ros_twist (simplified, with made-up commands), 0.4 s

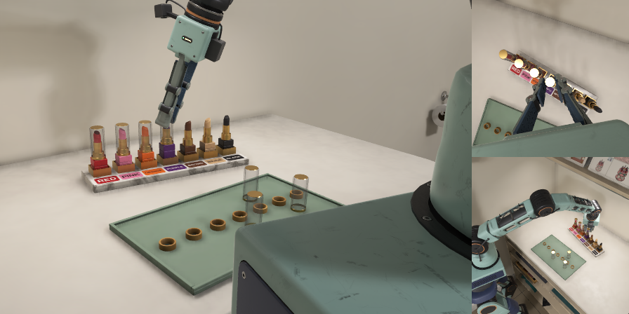R 708 -1 112, 22 26 -94, 78 -63 0, 24. Camera -92 263 328, 84 -43 -34, -44 -90 4

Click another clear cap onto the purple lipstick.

twist: {linear: {x: 0.000, y: -0.002, z: -0.013}, angular: {x: 0.00, y: 0.00, z: 0.00}}
gripper: {position: 0.016}
